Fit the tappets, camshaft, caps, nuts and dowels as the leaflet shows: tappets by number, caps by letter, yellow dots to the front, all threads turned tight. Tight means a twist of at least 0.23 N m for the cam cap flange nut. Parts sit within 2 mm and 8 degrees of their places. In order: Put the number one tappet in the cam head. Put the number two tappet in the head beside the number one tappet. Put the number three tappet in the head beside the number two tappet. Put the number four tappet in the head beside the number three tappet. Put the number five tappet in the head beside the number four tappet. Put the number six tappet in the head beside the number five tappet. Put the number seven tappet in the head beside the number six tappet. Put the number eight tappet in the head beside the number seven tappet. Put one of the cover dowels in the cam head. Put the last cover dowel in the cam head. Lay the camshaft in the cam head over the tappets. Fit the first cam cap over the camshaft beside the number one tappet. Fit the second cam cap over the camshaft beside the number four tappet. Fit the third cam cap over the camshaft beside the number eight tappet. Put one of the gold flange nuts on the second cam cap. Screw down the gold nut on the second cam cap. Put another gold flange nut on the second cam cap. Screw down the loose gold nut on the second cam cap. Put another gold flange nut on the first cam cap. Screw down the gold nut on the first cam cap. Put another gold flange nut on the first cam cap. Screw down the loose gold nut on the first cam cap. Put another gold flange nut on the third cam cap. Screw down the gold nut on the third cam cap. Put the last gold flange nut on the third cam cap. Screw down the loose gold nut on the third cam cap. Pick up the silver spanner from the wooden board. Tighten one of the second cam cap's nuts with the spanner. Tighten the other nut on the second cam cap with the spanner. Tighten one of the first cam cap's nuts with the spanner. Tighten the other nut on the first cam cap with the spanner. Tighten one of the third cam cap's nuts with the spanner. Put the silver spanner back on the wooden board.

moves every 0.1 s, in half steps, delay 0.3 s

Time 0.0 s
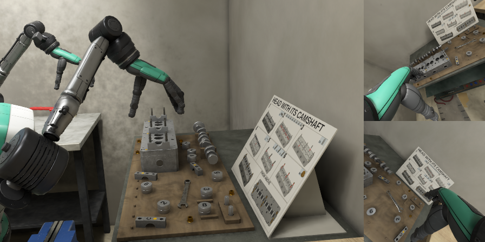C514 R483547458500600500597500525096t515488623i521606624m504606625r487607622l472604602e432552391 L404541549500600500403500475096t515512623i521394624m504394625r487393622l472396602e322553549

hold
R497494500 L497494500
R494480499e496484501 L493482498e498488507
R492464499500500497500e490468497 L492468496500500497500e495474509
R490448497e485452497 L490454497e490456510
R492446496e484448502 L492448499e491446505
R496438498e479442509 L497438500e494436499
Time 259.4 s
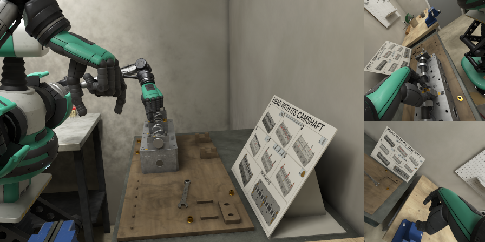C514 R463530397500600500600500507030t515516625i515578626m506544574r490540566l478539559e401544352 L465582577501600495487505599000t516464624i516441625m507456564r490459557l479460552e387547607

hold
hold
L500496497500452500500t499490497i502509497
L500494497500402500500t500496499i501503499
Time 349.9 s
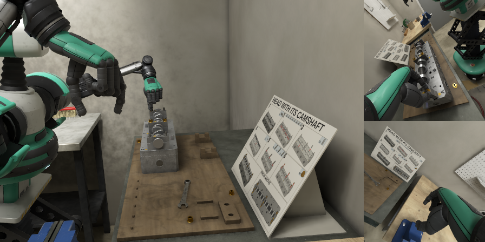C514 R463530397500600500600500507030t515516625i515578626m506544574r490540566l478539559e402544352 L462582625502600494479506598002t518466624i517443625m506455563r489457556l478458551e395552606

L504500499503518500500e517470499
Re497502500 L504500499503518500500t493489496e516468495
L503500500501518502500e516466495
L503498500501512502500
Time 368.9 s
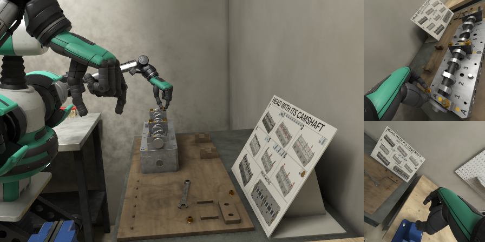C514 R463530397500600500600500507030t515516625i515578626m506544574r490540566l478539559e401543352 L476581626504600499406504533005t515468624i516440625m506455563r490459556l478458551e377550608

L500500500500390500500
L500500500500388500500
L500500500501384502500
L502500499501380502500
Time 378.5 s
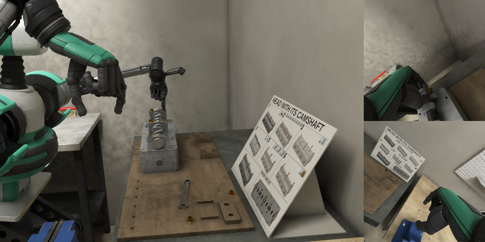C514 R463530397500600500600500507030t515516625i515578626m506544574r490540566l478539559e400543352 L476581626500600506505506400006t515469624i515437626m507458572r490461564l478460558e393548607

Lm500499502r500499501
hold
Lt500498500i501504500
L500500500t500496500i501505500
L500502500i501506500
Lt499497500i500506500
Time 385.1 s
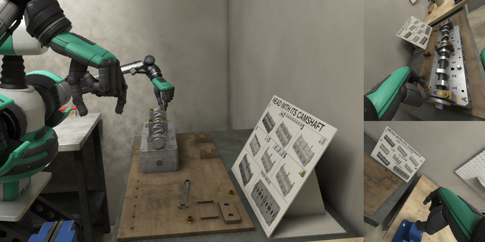C514 R463530397500600500600500507030t515516625i515578626m506544574r490540566l478539559e400543352 L476582626504600496437506577002t516465624i516442625m506455562r490458556l478458551e392547607

L499496498501406502500t500501500i500499500
L496496498500386500500t501501500i500498500e392514501
L497498500499384498500t501501500i500498500
L500498500500388497500t501501500e438512495
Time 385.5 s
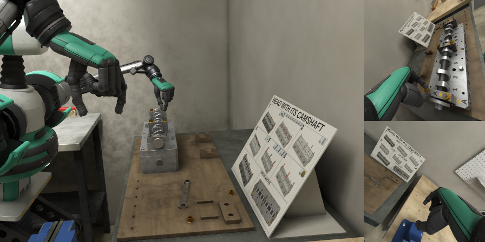C514 R464530397500600500600500507030t515516625i515578626m506544574r490540566l478539559e400543352 L476582626504600497420504560003t515467625i516442625m506455562r490458556l478458551e382548608

L502498499502390499500
L502498499502390499500
L499502498500390500500t500501500m500500502r500501504l500501501
L500500500500388500500t499501500i499499500m500501507l501502505
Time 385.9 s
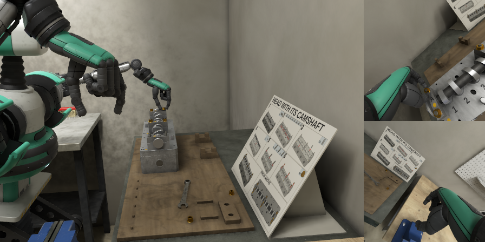C514 R463530397500600500600500507030t515516625i515578626m506544574r490540566l478539559e400543352 L476581626505600501401505486006t516468625i516439625m506455562r490459556l478458551e369550607

L503500500501384502500
L501500502501380502500m500501505r500500502
L500498500501380502500m500500502r500500503l500500502
L499498498502412503500m500500502r500500504
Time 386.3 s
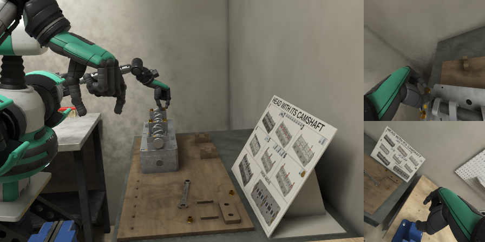C514 R463530397500600500600500507030t515516625i515578626m506544574r490540566l478539559e400543352 L476581626504600503439505421007t516469625i515437625m506456567r490460560l478460554e377549608

L499500498501456504500m500500502l500500502
Lm500500502
Lm500500502r500500502l500500502
Lm500500502
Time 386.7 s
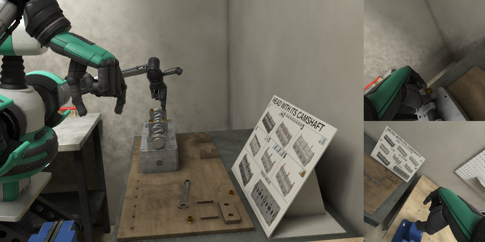C514 R464530397500600500600500507030t515516625i515578626m506544574r490540566l478539559e400543352 L476581626501600506503506400007t515469625i515437625m507457570r491460563l478460557e393548607

Lm500500502
Lt500495500i501504500l501501501
L500502500t500494500i501505500
L500502500t500494500i501505500
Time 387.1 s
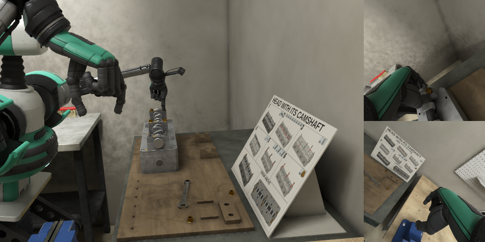C514 R463530397500600500600500507030t515516625i515578626m506544574r490540566l478539559e400543352 L476581626500600505505505400007t515469625i515437625m507457573r491460566l478460559e393548607

L500502500t500497499i500502499
L500502500500514500500t501492497i501507497m500500499r499500499l500500499
L500504500500556500500t501488496i501512496m500500497r500500497l500500497
L498502501500596500500t502487496i502513496r500500497
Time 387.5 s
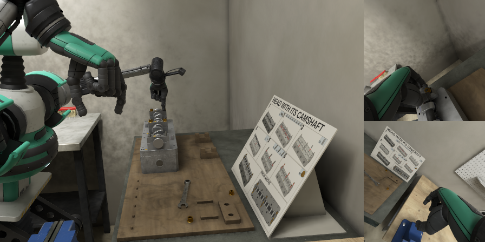C514 R463530397500600500600500507030t515516625i515578626m506544574r490540566l478539559e400543352 L476581626500600505505505400002t515466625i516440626m507457574r491460566l479461560e393548607

L497500500500616500500m500500497r500500497l501500497
L497500500499620498500m500500497r500500497e406506497
L500502500499616498500t500488496m500500497r500500497l501499498
L500502500499612498500m500500497r500500497l500500498
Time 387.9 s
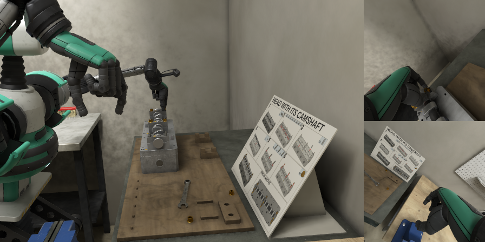C514 R463530397500600500600500507030t515516625i515578626m506544574r490540566l478539559e400543352 L476582626502600505452505412000t516464624i516441625m507456571r490460563l479461557e379548608

L500500500499608498500
L501500502498606497500t500489496m500500497r500499497l500500498
L501500502498608497500
L503500500499610498500i502513495m500500497l500499498
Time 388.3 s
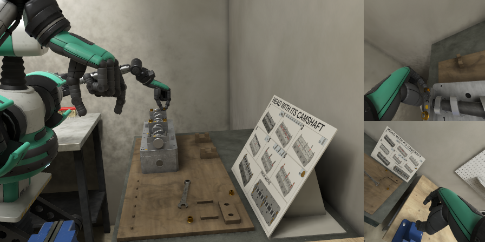C514 R463530397500600500600500507030t515516625i515578626m506544574r490540566l478539559e401543352 L476582626504600502407504463000t516463624i516441625m507456567r491460560l479461554e369549607

L503500500500614497500
L502500499499618498500m500499498r499499499l500499499e615488502
L502498499499592498500
L502498496499548498500
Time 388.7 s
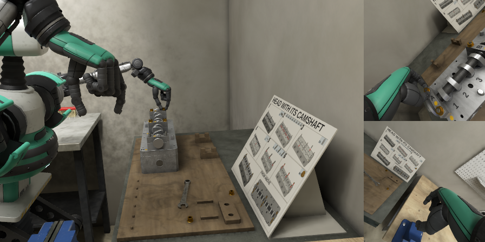C514 R463530397500600500600500507030t515516625i515578626m506544574r490540566l478539559e400543352 L476582626504600498407504536000t515464624i516441625m507456564r491459557l479460552e380549608

Li502510497r500498499l500499499
hold
hold
L502498499501470502500t501494498i501505498r500501500
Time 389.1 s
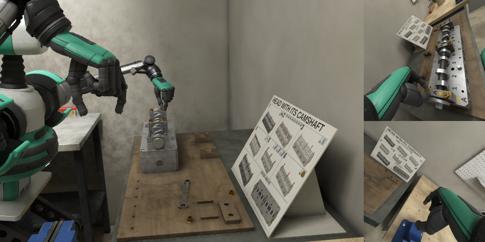C514 R464530397500600500600500507030t515516625i515578626m506544574r490540566l478539559e400543352 L476582626504600495437506577001t516465624i516442625m507455563r490458556l478459551e392548607

L502496499502424503500t501500500i499500500l500501501
L499496498501394502500t500501500i499498500
L496496498502388499500t500501500i499498500
L497498500502390499500t501501500i500498500
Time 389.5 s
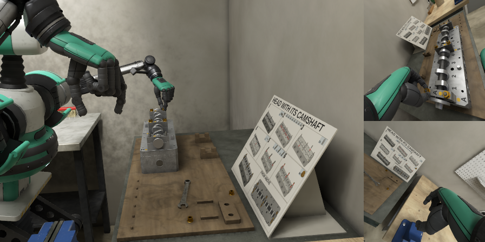C514 R464530397500600500600500507030t515516625i515578626m506544574r490540566l478539559e400543352 L477582626503600497421504561003t515467624i516442625m507455563r490458556l478459551e385548608

L500498500502394499500
L502498499500396497500e472502496
L500498497500394497500
L500498500502390499500t500501500m500500502r500500503l500500503
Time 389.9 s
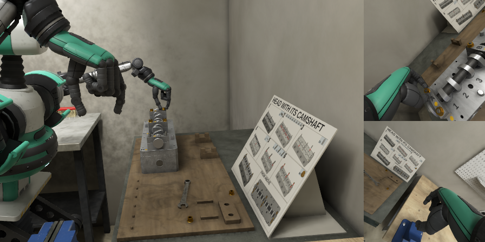C514 R463530397500600500600500507030t515516625i515578626m506544574r490540566l478539559e400543352 L476582626504600500400504499006t515468625i516439625m507455563r490458556l478459551e369548607

L500500500501386502500i500499500m500501507r500501504l501501503
L503500500501382502500l501500503
L503500500501380502500
L500498500502384503500m499500502r500500502l500500502
